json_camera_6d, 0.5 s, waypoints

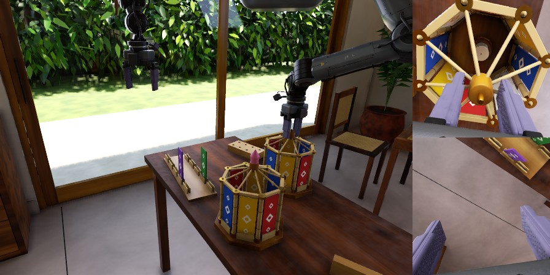R -231 -185 934, -1 93 38, 95 12 -29, 94. L 337 -15 1030, -1 93 38, 89 -16 42, 42. Base. Camera 600, 1 -93 -38
{"right": {"position": [-0.231, -0.185, 0.934], "rotation": [0.312, -0.355, 0.881, 0.950, 0.124, -0.287], "gripper": 0.094}, "left": {"position": [0.337, -0.015, 1.030], "rotation": [-0.454, -0.338, 0.824, 0.891, -0.162, 0.424], "gripper": 0.042}, "base": [0.000, 0.000, 0.000]}

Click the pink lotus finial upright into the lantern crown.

{"right": {"position": [-0.231, -0.185, 0.934], "rotation": [0.312, -0.355, 0.881, 0.950, 0.124, -0.287], "gripper": 0.094}, "left": {"position": [0.337, -0.060, 1.011], "rotation": [-0.455, -0.339, 0.823, 0.890, -0.162, 0.425], "gripper": 0.042}, "base": [0.000, 0.000, 0.000]}
